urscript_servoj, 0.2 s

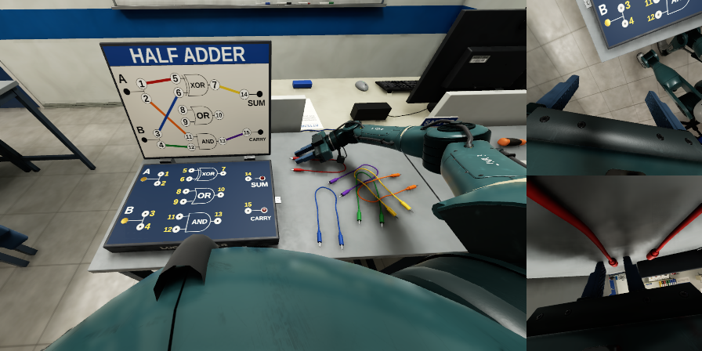R joints 66 48 -99 47 -19 58 -107, 567 -312 15, 28 76 -59, -94 34 0, 30. L joints -27 110 39 123 110 -88 -4, 349 321 275, 1 -1 -100, -74 -68 0, 110. Torso joints 410. Base. Head -17 50. Camera 103 -23 533, 61 -19 -77, -30 -95 0
servoj([1.1476, 0.8362, -1.7296, 0.8286, -0.3388, 1.0108, -1.8662]) # right
rq_move(184) # right
servoj([-0.4703, 1.9168, 0.6753, 2.1451, 1.9274, -1.5389, -0.0670]) # left
rq_move(0) # left
set_torso([0.410])
set_base([0.000, 0.000, 0.0000])
set_head([-0.3038, 0.8716])

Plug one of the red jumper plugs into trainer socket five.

servoj([1.1420, 0.8296, -1.7275, 0.8162, -0.3373, 1.0135, -1.8710]) # right
servoj([-0.4720, 1.9189, 0.6755, 2.1436, 1.9282, -1.5376, -0.0673]) # left
set_head([-0.3019, 0.8707])
